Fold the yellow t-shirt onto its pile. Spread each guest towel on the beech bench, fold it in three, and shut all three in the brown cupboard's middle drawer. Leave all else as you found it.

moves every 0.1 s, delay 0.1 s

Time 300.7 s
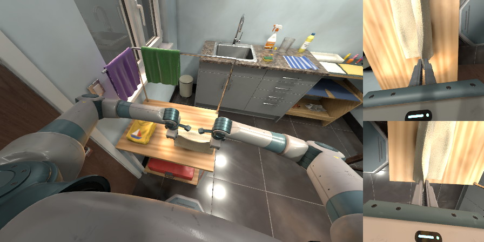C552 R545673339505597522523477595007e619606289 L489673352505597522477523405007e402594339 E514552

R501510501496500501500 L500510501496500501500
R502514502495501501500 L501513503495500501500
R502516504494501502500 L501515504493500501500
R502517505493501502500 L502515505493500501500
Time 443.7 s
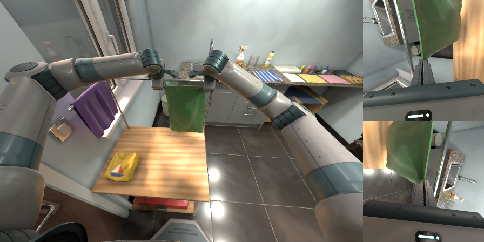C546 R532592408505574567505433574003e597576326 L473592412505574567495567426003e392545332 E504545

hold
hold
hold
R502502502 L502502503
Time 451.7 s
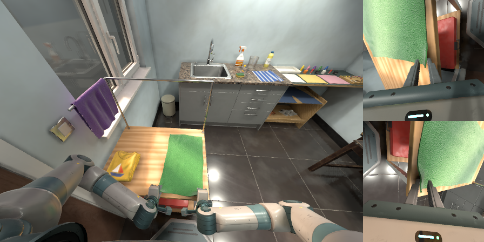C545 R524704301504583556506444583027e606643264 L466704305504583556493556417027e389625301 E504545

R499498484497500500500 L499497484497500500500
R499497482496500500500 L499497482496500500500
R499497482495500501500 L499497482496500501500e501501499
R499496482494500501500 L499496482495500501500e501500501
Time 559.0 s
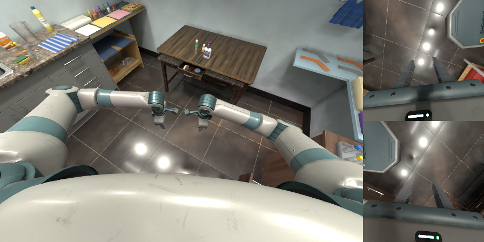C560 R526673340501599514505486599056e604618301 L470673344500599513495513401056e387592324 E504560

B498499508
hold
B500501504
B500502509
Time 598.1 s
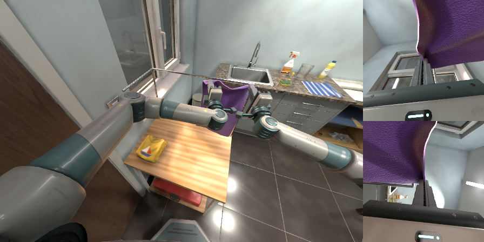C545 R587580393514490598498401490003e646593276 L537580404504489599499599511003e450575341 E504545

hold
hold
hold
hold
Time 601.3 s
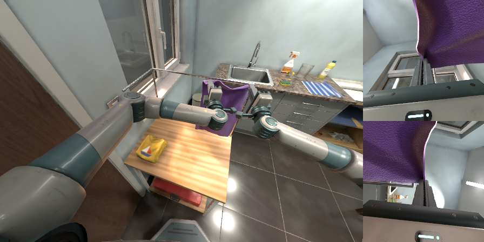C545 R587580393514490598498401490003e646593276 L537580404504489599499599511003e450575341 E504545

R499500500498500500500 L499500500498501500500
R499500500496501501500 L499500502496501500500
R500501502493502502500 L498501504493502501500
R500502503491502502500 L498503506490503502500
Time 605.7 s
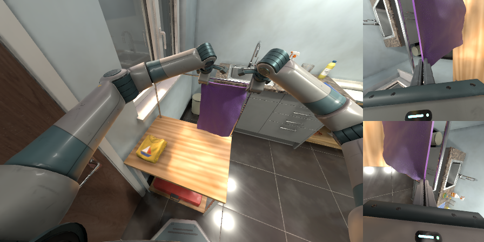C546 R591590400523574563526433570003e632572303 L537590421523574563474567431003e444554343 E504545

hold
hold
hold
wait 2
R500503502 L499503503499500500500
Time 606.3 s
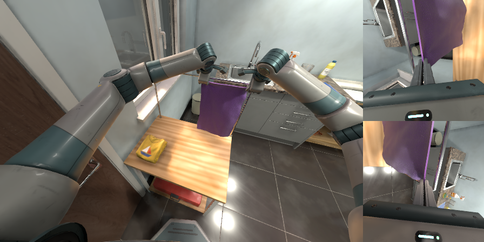C546 R591590400523574563526433570003e632572303 L537590421523574563474567431003e444554343 E504545

R501507506 L500507506
R502513508e497504502 L501513508
R502517507e498507500 L501518507
R499521498e501508497 L498522498
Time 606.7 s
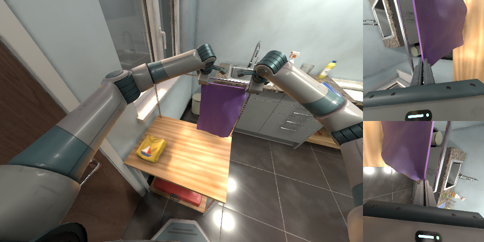C546 R592594403523574563526433570003e632573303 L538594423523575562474566430003e446556343 E504545

R495523488e503514493 L494524488
R491524479e505514491 L491524479
R489525474 L489525474
R489526472 L489525472499500500500
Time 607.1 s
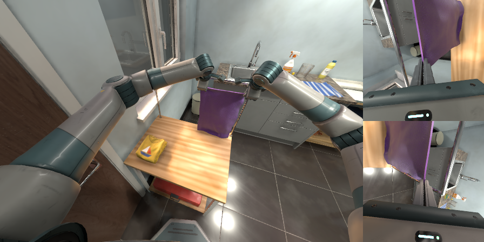C546 R591601399523574563526433569003e633576301 L536601419523574563474567430003e443560343 E504545

R489525473499500500500 L489525472
R490525473 L489526473e486514499
R490525473498500500500 L489525473
R489525473 L489525473499500501500
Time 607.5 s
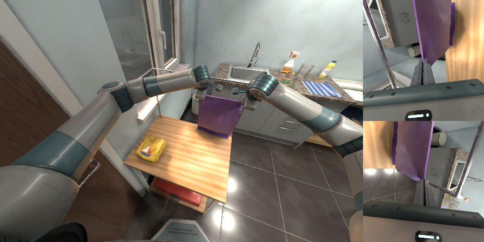C545 R588609391523574563526433570003e636580297 L533609411523575562474567430003e437565343 E504545

R489524473 L489524472
R489524472 L488524472498500501500
R490524472499500500500 L489524472
R490524472 L489524472
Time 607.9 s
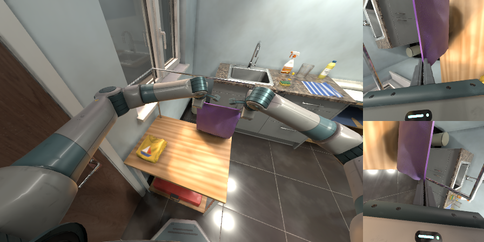C545 R585618382523575562526434570003e637586293 L530618402523575562474566429003e431571342 E504545

R489524472 L489524473
R489523473499500501500 L489524473
R489524473 L489524472499500500500
R489523473 L488523472
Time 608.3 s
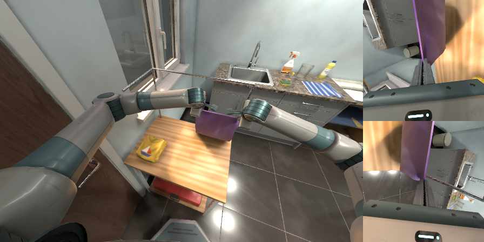C545 R582626374523575562526434571003e638590290 L527626394523576561474565429003e427577341 E504545

R489524472499500500500 L488524472499500501500
R489524472 L489523473499500501500
R489524472498500500500 L489525472
R490524472 L489524473
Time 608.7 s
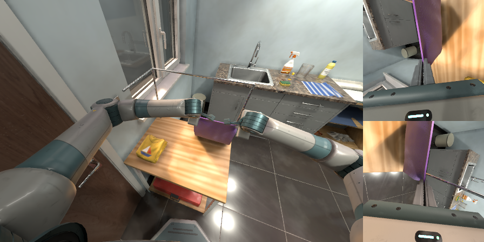C545 R579634366523576561526435571003e638595287 L524633386522576561473565429003e424582339 E504545

R490524473 L489525472498500500500
R490524473 L489524473
R489524473499500500500 L489524473498500501500
R489524473498500500500 L489524473
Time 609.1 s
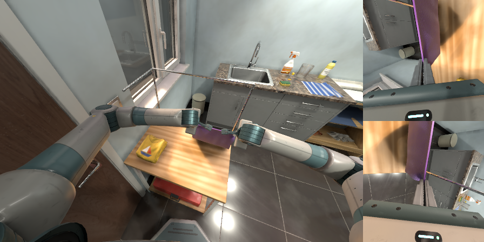C545 R576641359522577560526436572003e638599284 L521640378523577560473564428003e421587337 E504545

R489524473 L489524473e493515493
R489524473498500501500 L489525473e493515493
R489524472 L489525473499500501500
R490524472 L489525472498500501500
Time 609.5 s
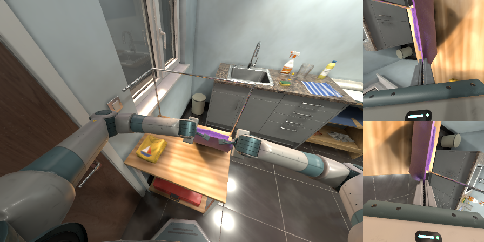C545 R573649350522578559527437573003e637605280 L518649369522578559473563427003e418593334 E504545

R490525472499500500500e496514491 L489524472
R490525473 L489524473
R489525474498500500500 L489525473
R489525473 L489525473499500500500
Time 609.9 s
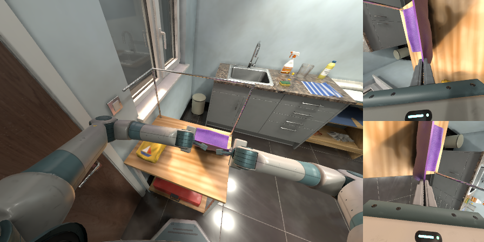C545 R570658341522578558527438573003e636610277 L515657361521579558472562426003e416599332 E504545

R490524473 L490525473498500500500
R490525473499500501500 L490525473
R490525473499500501500 L490525473
R490525474 L489525474499499501500
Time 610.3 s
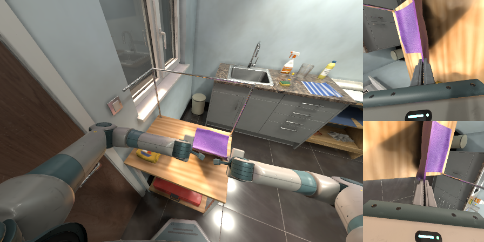C545 R567665334521579557527439574003e635614274 L512664354522579557473561426003e415604329 E504545

R490525474 L489525474499499501500
R490525474498500500500 L489526474498500501500
R490526474 L490526474
R490526474 L490526474e495515488
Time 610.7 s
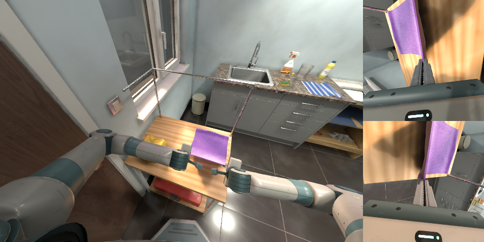C545 R564673327521580557527440575003e633619270 L509673346521580556472560425003e413610325 E504545

R490526474499500501500 L490526474499500501500
R490527474 L490526474
R491527474498500501500e494512488 L490526474498500501500
R491527475e493512489 L490526475
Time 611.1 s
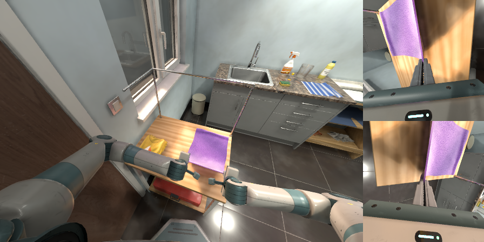C545 R562682319521580556528441576003e631624265 L507681338520581555472559424003e411615321 E504545

R490526475e493512489 L490527475
R490527476e492513488 L490528476
R491527476499500500500e492513487 L490528476499500501500
R491528476498500501500e493512487 L491528476498500501500
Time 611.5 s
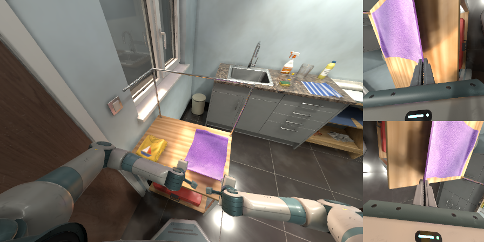C545 R559691311520581555528442576003e628628261 L504690331520582554472558423003e410621316 E504545

R492528477e493511488 L491528477
R492526479498500501500 L492526479
R494524482 L493523482498500500500
R495518486 L495518486
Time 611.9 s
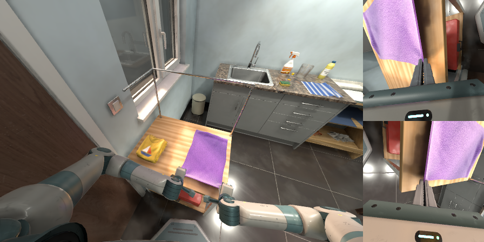C545 R556700304520582553528443577003e626633256 L501700324520583553471556422003e408627310 E504545

R496514490 L496514490
R497508493 L497508493
hold
hold
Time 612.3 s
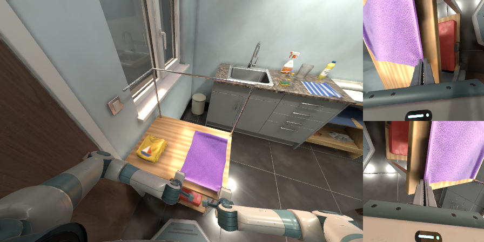C545 R555704302520583553528444578003e625634255 L500703322520583552471555422003e407628308 E504545

R500499499499500500500
R500499499
hold
hold
hold
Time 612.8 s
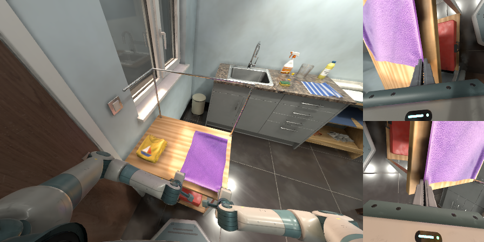C545 R555704302520583552528444578003e625634255 L500703321520583552471555422003e407628308 E504545

hold
L500500499
R500500500
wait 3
R499499498
L499500498
R498498496 L499500497
R497498495 L498500495500500501500
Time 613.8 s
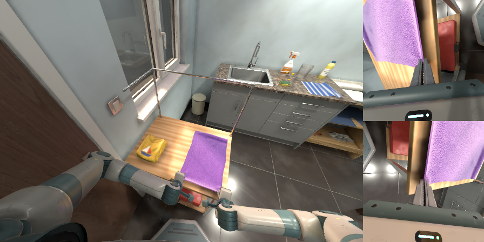C545 R555704302520583552528444578003e625634255 L500703321520583552471556422003e407628308 E504545

R496499493 L497500494
R496499492 L497501494
R496499492 L498501494
R497499493501500501500 L498501495
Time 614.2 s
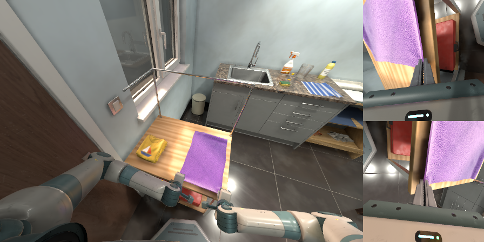C545 R554704300520583552528444578003e624635254 L500704320519583552471556422003e407629307 E504545

R498499495 L498500495
R498499496
R499499497500500500500
R499499498
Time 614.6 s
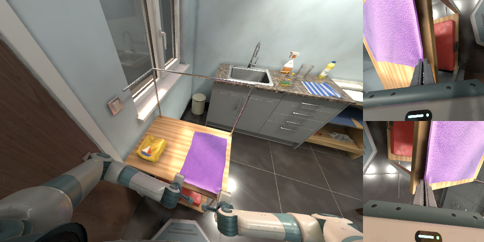C545 R554704299519583553529444577003e624635253 L499704319519583552471556422003e407629307 E504545

L499500499
hold
hold
R499498498500500500520 L498499497501500500519
R498498497499500500522 L498499496501500500521
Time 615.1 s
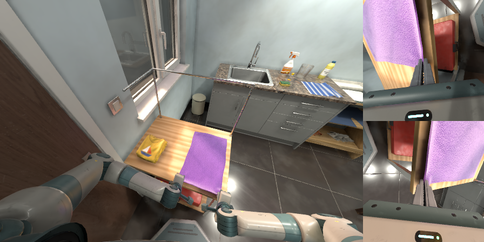C545 R554704298519583553529444578020e624636253 L499704319519583552471556422009e407630307 E504545

R497497494 L497498493500500500500
R496497491498500500503 L496497491499500500503e499498501
R495498487498500501500 L495498487498500501500
R495498485497500501500 L494498485497500501500
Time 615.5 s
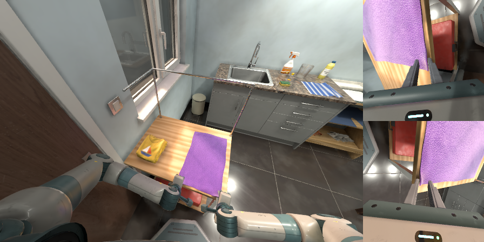C545 R553703297519584552529445578028e623636253 L499703317519583552471555422027e407630306 E504545

R494498483495500502500 L494497483495500502500
R494496483493500502500 L494496483493500502500
R494495484492500503500e501498504 L494495485492500503500
R495493486491500503500 L495494487491500503500
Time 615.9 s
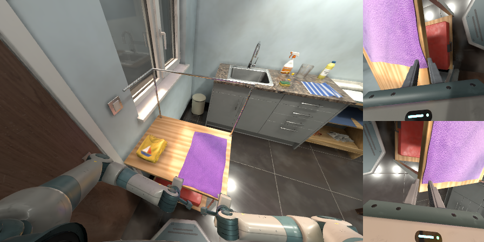C545 R551702291517587546530451582028e623636252 L497703311517587546470549418027e406629306 E504545

R497492491491501503500 L496492491491500504500
R498490494491500503500 L498490494491499503500
R499489498492500503500 L499488498492500503500
R499487500492500503500 L500487500492500503500
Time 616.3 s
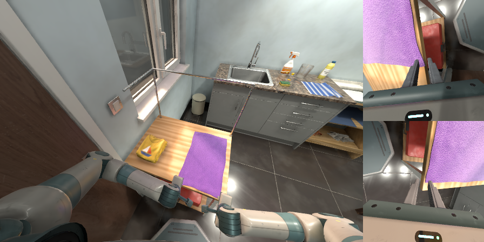C545 R550700289514592537532460586028e625634254 L496700309514592538469540414027e406627309 E504545

R500487502493500503500 L501487502493500503500
R501487504494500502500 L502488503494500502500
R501489505496500502500 L502490504495500502500
R501492504497500501500 L501492504
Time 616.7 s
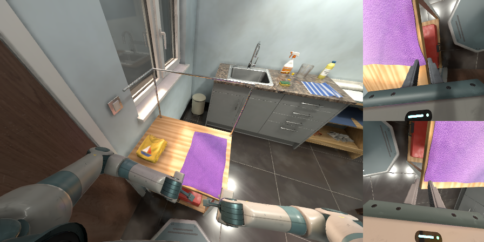C545 R551696290511594531533467589028e626632257 L496696310511594531467533412027e408624312 E504545

R501495502 L500495502498500501500
hold
L500498500
hold
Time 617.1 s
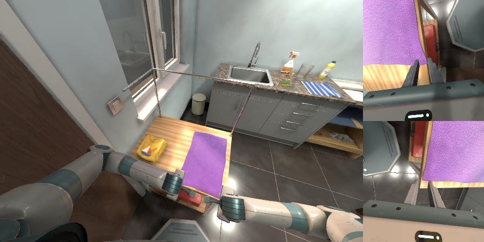C545 R551695291511595529533469589028e627631258 L496695311511595530467531411027e408623313 E504545

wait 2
R498499500 L498499500 B500500498
R497499502500499500500 L496499500500499500500 B499500496
R495499504 L494499500500498500500 B499500493
R493499505500498500500 L492499500500497500500 B499500490
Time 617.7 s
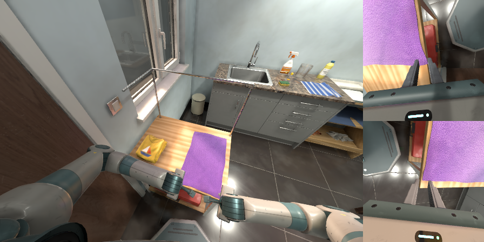C545 R551695291511595529533469589028e627631258 L496695311510595530467531411027e408623313 E504545

R491500507500497500500 L489499501500497500500 B498499488
R489500509500496500500 L486500502500496500500 B497499486
R488500510500496500500 L484500502500496500500 B497499484
R485499511500495500500 L483499501500495500500 B497500481
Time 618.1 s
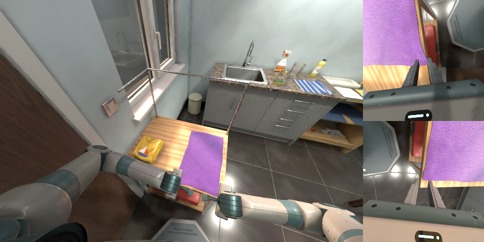C545 R548695294510595529530469590028e624632260 L493695312509595530471531410027e405623312 E504545

R484499512500495500500 L481499502500495500500e485494497 B497499479
R482499513500494500500 L479499502500494500500e484494497 B497499478
R482499513500494500500 L479500502500494500500 B497499478
R481499514500494500500 L478500502500494500500 B496500477
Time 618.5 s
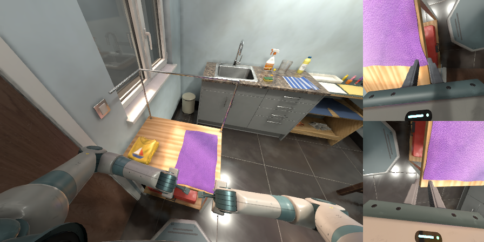C545 R543695298508595530524469592028e621634264 L487695313508595530476531408027e400621311 E504545

R480499514500494500500 L477499501500494500500 B496499477
R479499513500493500500 L477499500500494500500 B496499477
R480499513500493500500 L478499500500494500500 B496499477
R480499513500494501500 L479500500500494500500 B496499478
